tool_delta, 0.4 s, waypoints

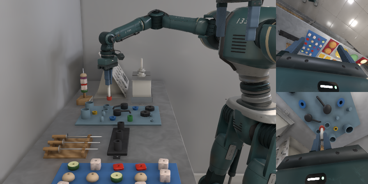R -143 318 1300, 0 100 1, -43 1 -90, 11. L 233 47 684, 0 100 0, 28 0 -96, 110. Base. Camera 1341, 0 27 96, 100 0 0

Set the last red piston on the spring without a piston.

R539367410500501500497 L500500500 B500500500
